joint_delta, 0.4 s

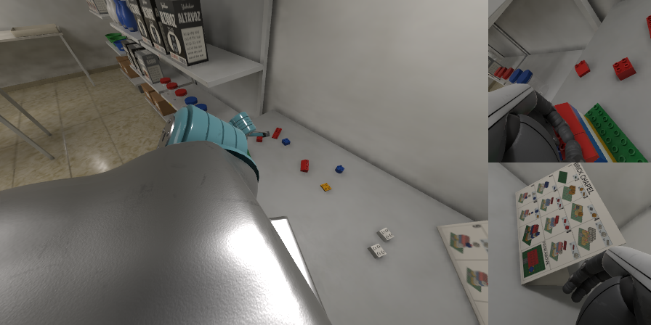R joints 90 77 -80 125 -111 61 -145, 469 -302 236, 0 0 -100, 96 29 0, 51, tips 15 14 124, 21 80 125, 4 79 125. L joints -31 27 48 124 11 -93 68, 188 605 78, 1 1 -100, 4 -100 -1, 0, tips 20 -39 106, 19 -55 108, 6 -43 74. Torso joints 291. Base. Head 78 49. Camera 90 74 584, 14 65 -75, 98 -21 0

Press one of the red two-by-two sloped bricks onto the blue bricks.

R501500501501501501500501t500499500i500500500m500500500 L494499515505514491493508t501511507i499497502m500499500
